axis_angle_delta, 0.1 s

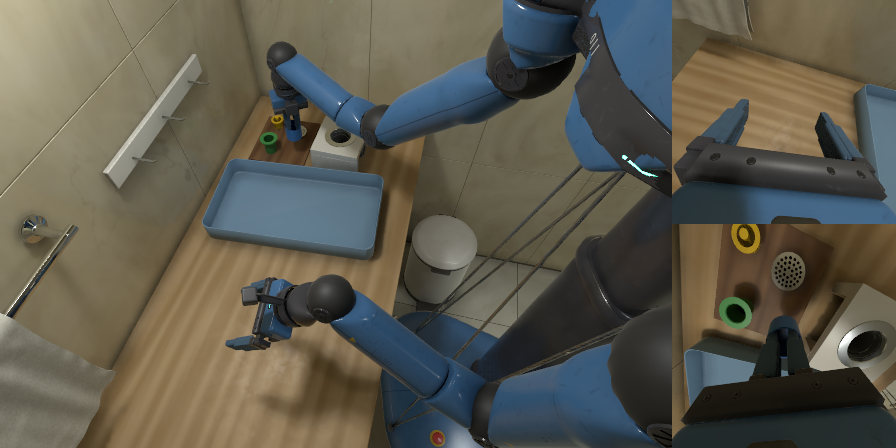R 483 -615 899, 1 -4 -100, -96 -27 0, 15. L 549 -1 980, 77 -14 -62, -17 -99 0, 94. Base. Camera 355 283 1700, 1 -56 -83, -100 3 -4

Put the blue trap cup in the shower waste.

right position: -2.9 0.5 2.6; rotation: -0.99 -0.17 0.00 2.1; gripper: 1.9
left position: 0.0 0.0 0.0
